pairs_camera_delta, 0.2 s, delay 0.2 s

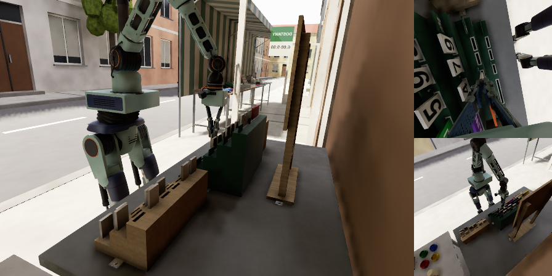R 26 -23 996, -4 96 28, -91 -15 38, 6. Base. Camera 422, 4 -96 -29

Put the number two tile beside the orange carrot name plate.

position x=+0 y=+4 z=+1 rotation rx=+0.0 ry=+0.0 rz=-0.1 grip=-6 | base forward=+0 left=+0 turn_left=+0.0
